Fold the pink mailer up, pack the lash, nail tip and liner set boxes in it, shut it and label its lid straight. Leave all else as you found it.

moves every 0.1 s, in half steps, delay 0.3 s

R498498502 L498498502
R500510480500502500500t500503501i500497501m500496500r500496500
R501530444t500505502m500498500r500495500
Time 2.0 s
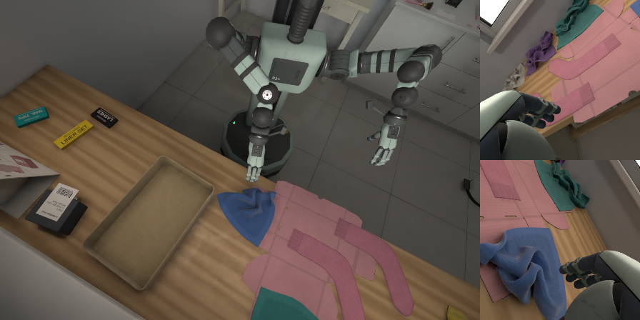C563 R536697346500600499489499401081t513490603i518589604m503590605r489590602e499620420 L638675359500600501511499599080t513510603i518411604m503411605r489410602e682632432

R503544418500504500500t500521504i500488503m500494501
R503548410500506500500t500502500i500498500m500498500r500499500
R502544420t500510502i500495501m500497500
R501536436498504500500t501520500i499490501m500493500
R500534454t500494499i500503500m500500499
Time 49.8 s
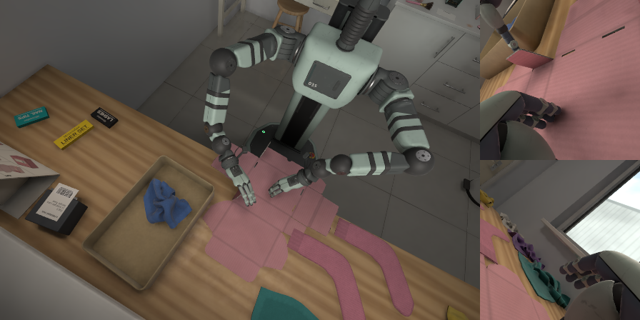C563 R528707324530576442535435433081t513490603i518589604m503590605r489590602e502643416 L569728339500600500597500525080t513511603i518412605m503411606r489410603e657654338

R475494516
R487498509 Lm500501500
hold
R502500500
hold
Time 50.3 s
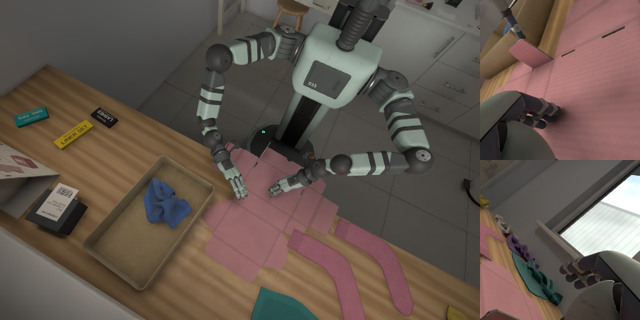C563 R521706328531575441534433434081t513490603i518589604m503590605r489590602e499643420 L569728339500600500597500525080t513511603i518412605m503411605r489410603e657654338

hold
hold
R502498500
hold
hold
hold
Lm501502502
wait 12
Lm500501500
hold
hold
hold
hold
hold
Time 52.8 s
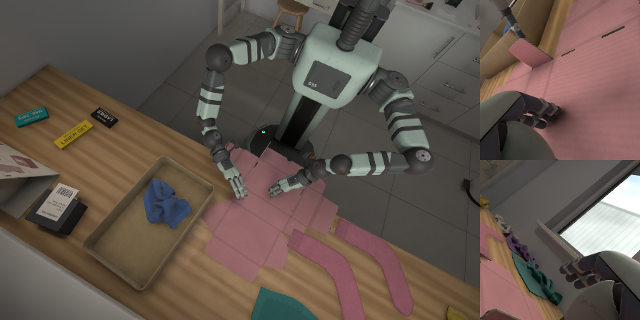C563 R521706328531575441534433434081t513490603i518589604m503590605r489590602e499643420 L569728339500600500597500525080t513511603i518412605m503410605r489410603e657654338

hold
Lm500502501
Lm500502502
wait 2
R508482501510496505500 L508468501502502496500
R516468501521492512500 L514428499502504500500m501502501e520462502
R526466506527496514500 L535408489497506514500m501500500e566470507
R533482515529502514500 L560422483494510524500m500499499e609488519
R539498517531508515500 L570438478494514530500e624504530
R541508519533512515500 L572456476495516532500e615520539
R540514521531514513500 L573480472497516532500
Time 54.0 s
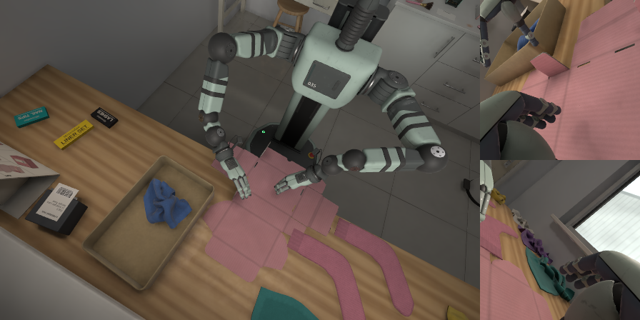C563 R525701330525586456541449424081t513490603i518589604m503590605r489590602e504628419 L576712337492600498598509520080t513511603i518412605m504411606r489410603e671648340

R540520523531516513500 L575502472497516534500
R540520521531516513500 L575512472497516534500
R540518521529516512500 L575516472497516534500
R542524525529516512500 L570524480499518534500
R546528528527514512500 L565532493499520532500
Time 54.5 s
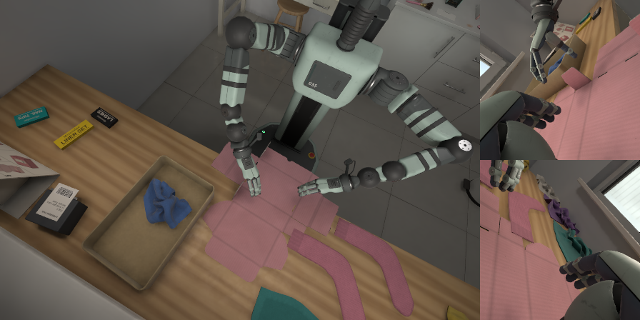C563 R536705336510598481534479408081t513490603i518589604m503590605r489590602e517613414 L594707330461592499592539505080t513511603i518412605m503411605r489410603e699654353

R544536528521510510500 L555540514500520528500
R542542529514506505500 L541546535502522524500
R543552534508504503500 L526550552502522520500
R543558534 L513554559503520518500
R530552525 L494548552503514514500
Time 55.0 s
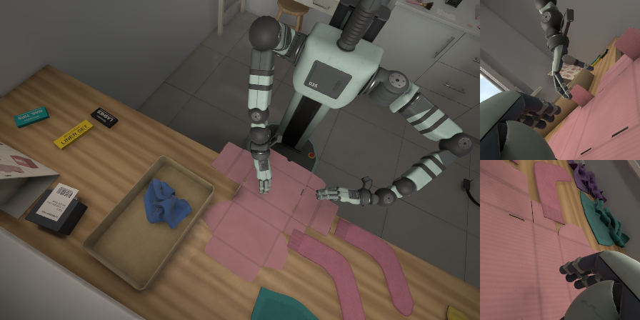C563 R547714343500600502524501403081t513490603i518589604m503590605r489590602e532609407 L609716330438578508577563490080t513511603i518412605m503411605r489410603e706660360

R515540513 L475536540501506510500
R504534506 L470512528502502506500
R500528504 L474488520
R500516504 L481464512
L481450511t500498501e513484507
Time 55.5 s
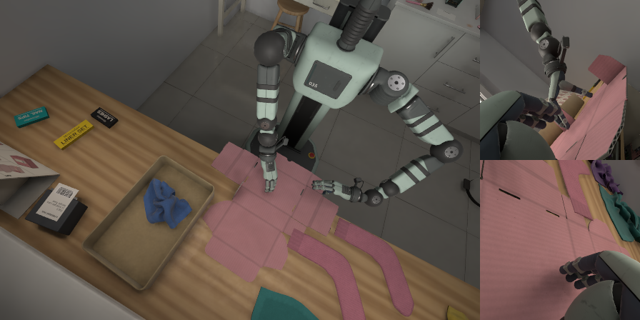C563 R554727348500600503523503403081t513490603i518589604m503590605r489590602e534616401 L607726342430569517567572483080t513511603i518412605m503411605r489410603e702667358

L477444512500500498500e513486509
R498512504 L473446516500500496500t501494502
Rm501501501 L462454519498500494500
L454464522497500490500t501494502
Rm501501502 L450476528497500488500
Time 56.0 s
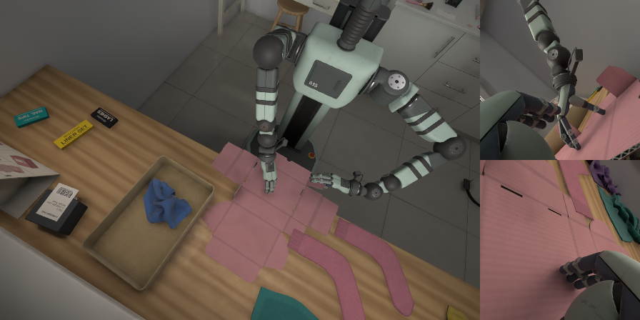C563 R554728347500600500523500403081t513490603i518589604m503589604r489590602e534618401 L602714345431570516568571483080t512513602i518412605m503411605r489410603e705663359

L449488530497500488500
L447500530497500488500
L450512528497500488500
L454524526499500488500t501499500
L458532525499500488500
